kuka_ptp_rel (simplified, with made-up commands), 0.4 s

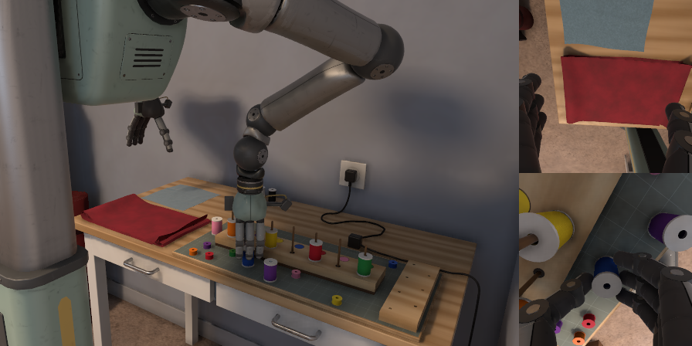R joints 76 30 -124 115 -56 -28 -46, 332 -145 49, 0 0 -100, -81 -59 0, 25, tips 0 -21 144, 23 17 146, 0 22 146, -23 18 145. L joints 102 55 -120 108 -68 0 -128, 480 319 213, 0 0 -100, 0 -100 0, 126, tips 0 76 145, 23 -74 147, 0 -74 147, -23 -74 147. Torso joints 825. Base. Camera -423 -632 501, 82 50 -28, 53 -85 3

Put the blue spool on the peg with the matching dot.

R: PTP_REL {A1 3.18, A2 1.90, A3 2.66, A4 4.95, A5 -4.97, A6 1.76, A7 9.98}
R: GRIP(10.0)
R: SET_middle({middle_x 0.0, middle_y -1.2, middle_z 0.4})
R: SET_ring({ring_x 0.0, ring_y -1.1, ring_z 0.0})
